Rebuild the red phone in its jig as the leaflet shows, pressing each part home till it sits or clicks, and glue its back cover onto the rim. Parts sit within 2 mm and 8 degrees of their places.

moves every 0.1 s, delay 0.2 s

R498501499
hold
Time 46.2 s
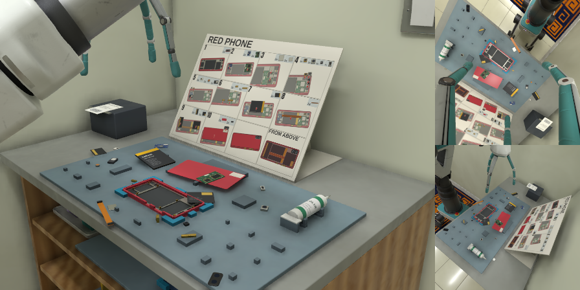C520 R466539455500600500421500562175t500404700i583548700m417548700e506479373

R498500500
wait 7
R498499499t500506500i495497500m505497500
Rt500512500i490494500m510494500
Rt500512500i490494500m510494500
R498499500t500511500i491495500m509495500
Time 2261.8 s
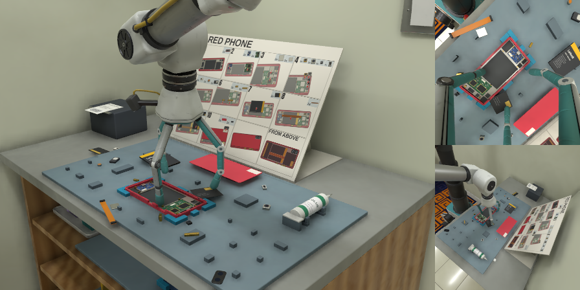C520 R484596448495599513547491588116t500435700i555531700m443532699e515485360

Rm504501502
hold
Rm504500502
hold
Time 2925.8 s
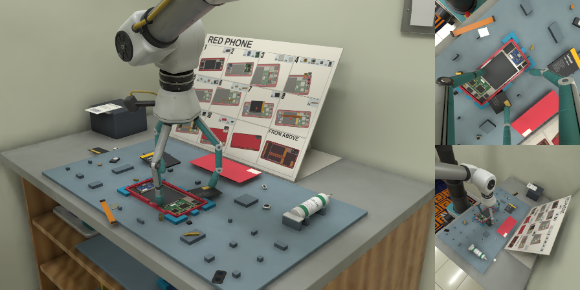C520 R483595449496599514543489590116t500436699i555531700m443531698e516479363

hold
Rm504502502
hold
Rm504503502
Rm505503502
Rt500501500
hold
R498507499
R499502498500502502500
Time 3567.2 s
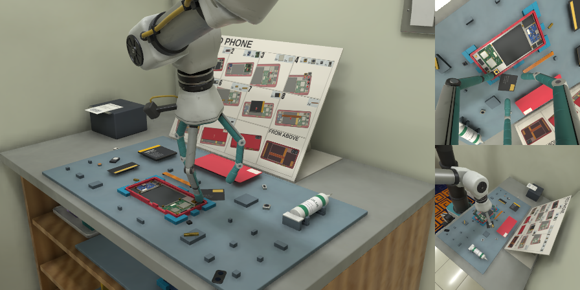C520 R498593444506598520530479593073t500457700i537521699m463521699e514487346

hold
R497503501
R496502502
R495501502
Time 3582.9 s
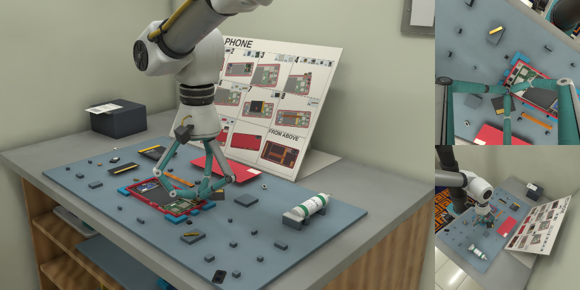C520 R494601435500600500429500570010t500491666i510507667m489506667e516481358

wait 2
R498502499
R498504499
R498506499
R499506500
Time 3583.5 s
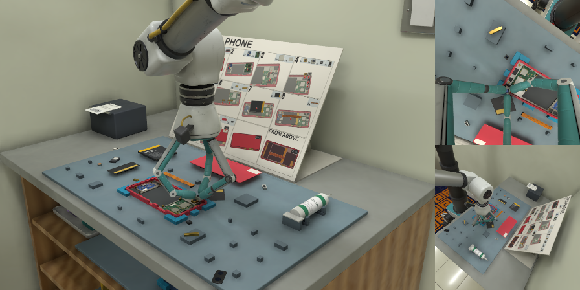C520 R494601434500600500429500570010t500491666i510507667m489506667e516481358

R499505500
Ri497498498m504498498
R499501500500501499500t500501500i499499500m501499500
Rt500499500i500501500m499500500
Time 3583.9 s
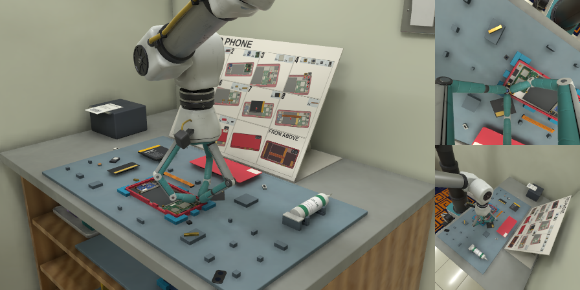C520 R494603434500600500429500570010t500491666i510506667m489506667e516482359

Rt500498500i501501500m498501500
R498500499500500500500t500497500i502502500m497502500
R498501499t500496500i502501500m499501500
Rt500497501i501500500
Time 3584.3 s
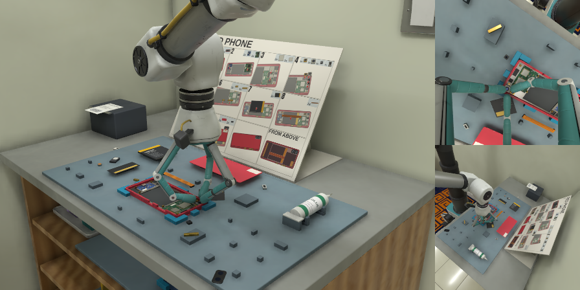C520 R494603435500600500430500571012t500489666i511507667m488506667e516482359

hold
Rt500499501
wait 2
R499499499t500499501
R499497499t500496501i502501500m498502500
R499493499t500495501
R498491500t500497500i502501500
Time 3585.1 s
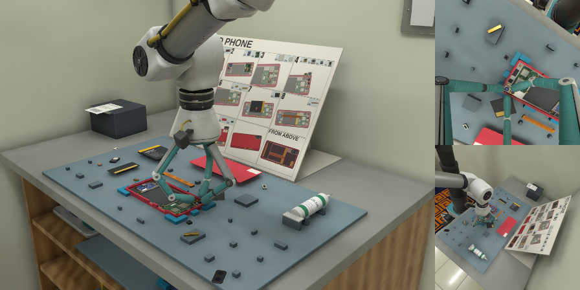C520 R494603435500600500430500571016t500486667i513508668m487507667e516482359

R498492500t500500499
Rt500501500
hold
hold
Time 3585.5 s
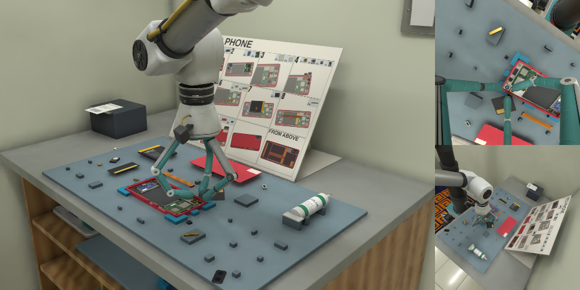C520 R494601434500600500430500571022t500482667i515509668m485509667e516481358

hold
R498501501502500501500t500499500i501500500m499500500
R497501502504500504500
R495502503508500507500
R493502504510500510500
R493502504511500510500
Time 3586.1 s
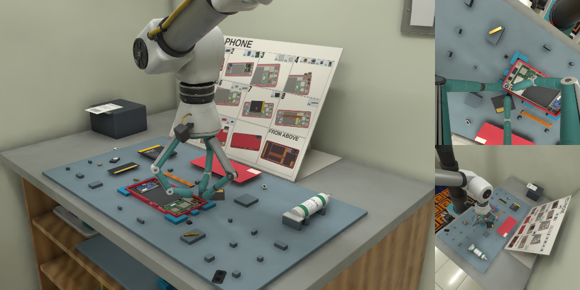C520 R494600435499600502430498571023t500482668i516509668m484509667e516481357

R494502504510500510500
R495502503508500507500
R496502502505500505500
R497503501
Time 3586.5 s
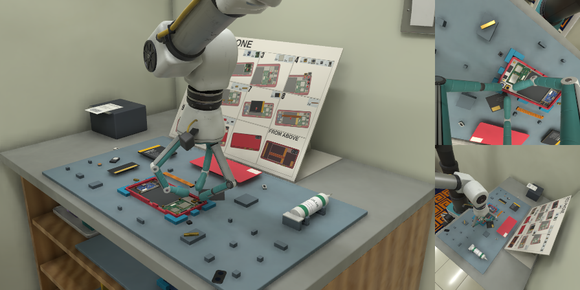C520 R491601437488598513431482570024t500482668i516509668m484509667e516481350

R498505500501500501500e500500505
R498506500e500500507
R498506500
hold
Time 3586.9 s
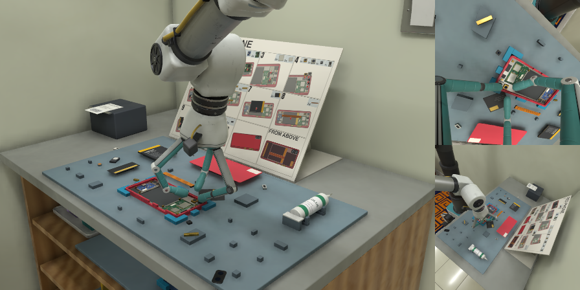C520 R491602438483597517432476569024t500482668i516509668m484509667e516481349

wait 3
Rt500498501
hold
hold
R498494498
R498488494500501500500t500495502i502502500m498502500
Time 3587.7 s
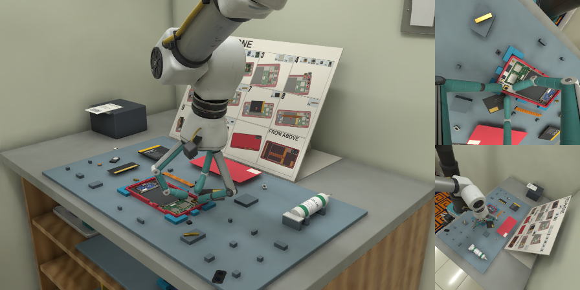C520 R491603438483597517432476569023t500483667i516509668m484509667e516481349

R497486478500507500500t500492501i504503500m495503500
R496490461500512500500t500496500
R496496451500516500500m498501500
R496499452500515500500
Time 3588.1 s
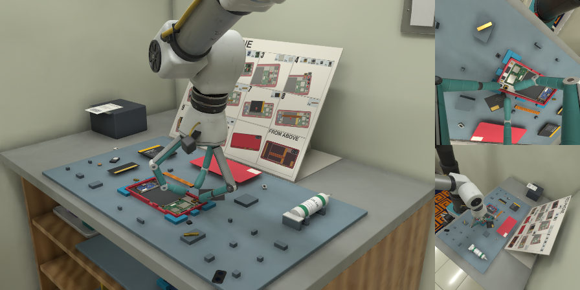C520 R491599435484597518434476571033t500476668i519511668m481511667e516480346

R497500464500512500500
R497500475500508500500
R498501487500505500500
R498501494
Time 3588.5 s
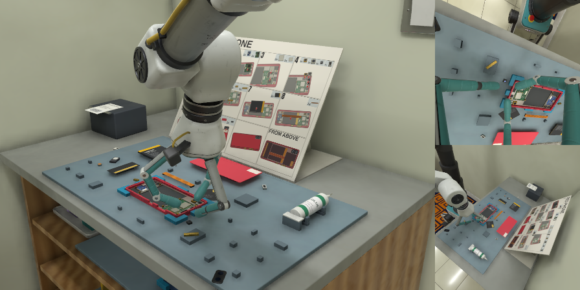C520 R490598421487597520447476581034t500476668i520512668m480512667e514478331

hold
hold
hold
hold
hold
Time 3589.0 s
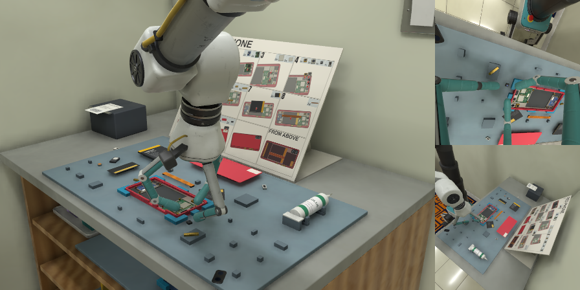C520 R490599418488597521449476583034t500476668i520512668m480512667e513477327

R495502504500499500500
R492504509500497500500
R488506515500496500500
R487507519500495500500
R487507517500496500500
R490506512500496500500
